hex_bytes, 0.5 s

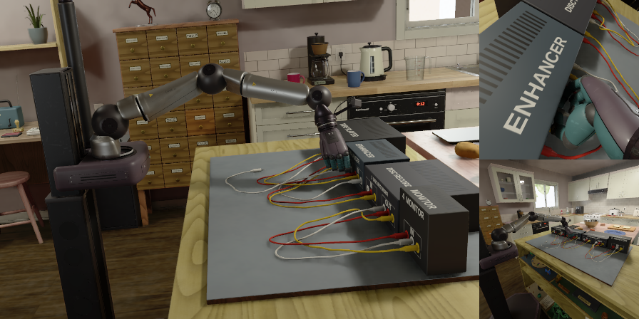R 280 505 1517, 22 95 21, 2 21 -98, 1, tips 17 35 106, 20 58 109, 7 45 63, -10 43 56, -22 42 51. Base. Camera 547, -2 28 96, 100 8 0

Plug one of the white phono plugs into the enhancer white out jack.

7FB7FC7FD800800800EB580F7DF8097E48537EF8007F28768047D384F8017E1840800800800
